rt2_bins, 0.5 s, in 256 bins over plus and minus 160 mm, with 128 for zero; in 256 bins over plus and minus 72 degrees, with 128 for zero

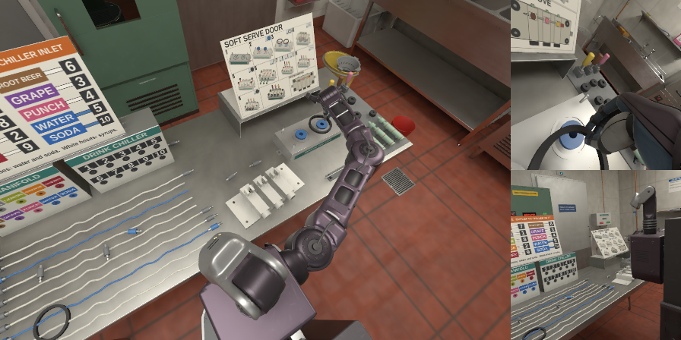R 476 -626 948, 0 1 -100, 31 -95 -1, 2, tips 12 32 105, 20 46 105, 5 47 105, -9 36 47, -18 35 42. Base. Camera 29 27 1703, 42 -30 -86, -52 -85 4

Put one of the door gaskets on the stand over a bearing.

0 126 116 129 128 128 124 255 128 128 128 128 128 128 128 128 128 128 128 128 128 128 128 128 128 128
